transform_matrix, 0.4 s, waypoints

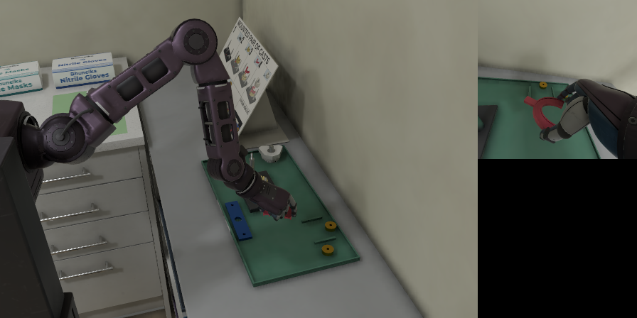R 109 -586 94, 31 -13 -94, -38 -93 0, 42, tips 13 3 105, 13 77 105, 5 38 53, -8 35 48, -18 35 43. Base. Camera -825 -430 903, 82 -6 -57, -9 -100 -3
matrix: 0.871 -0.377 0.314 0.109 -0.354 -0.926 -0.131 -0.586 0.341 0.003 -0.940 0.094; gripper: 0.042; thumb: 0.013 0.003 0.105; index: 0.013 0.077 0.105; middle: 0.005 0.038 0.053; ring: -0.008 0.035 0.048; little: -0.018 0.035 0.043
base: 0.000 0.000 0.000

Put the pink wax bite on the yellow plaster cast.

matrix: 0.630 -0.743 0.226 0.193 -0.698 -0.670 -0.255 -0.571 0.341 0.003 -0.940 0.123; gripper: 0.026; thumb: 0.013 0.011 0.105; index: 0.012 0.069 0.106; middle: 0.005 0.037 0.053; ring: -0.008 0.034 0.049; little: -0.017 0.034 0.044
